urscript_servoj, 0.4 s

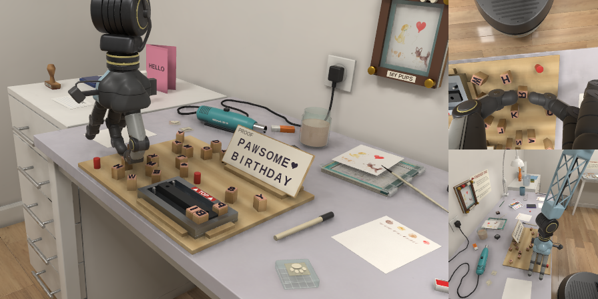R joints 12 36 14 132 -33 15 -48, 525 3 36, 0 0 -100, 18 98 0, 18, tips 0 -22 158, 30 122 159, 0 20 160, -30 125 157. Torso joints 477. Base. Camera 75 -712 399, 66 65 -38, 72 -70 5
servoj([0.2094, 0.6228, 0.2441, 2.3093, -0.5758, 0.2665, -0.8361])
rq_move(225)
set_thumb([0.000, -0.022, 0.158])
set_index([0.030, 0.122, 0.159])
set_middle([0.000, 0.020, 0.160])
set_ring([-0.030, 0.125, 0.157])
set_torso([0.477])
set_base([0.000, 0.000, 0.0000])

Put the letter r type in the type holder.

servoj([0.2052, 0.6264, 0.2386, 2.3085, -0.5784, 0.2616, -0.8336])
rq_move(236)
set_thumb([0.000, -0.018, 0.158])
set_index([0.030, 0.124, 0.157])
set_middle([0.000, 0.016, 0.160])
set_base([0.000, 0.000, 0.0001])
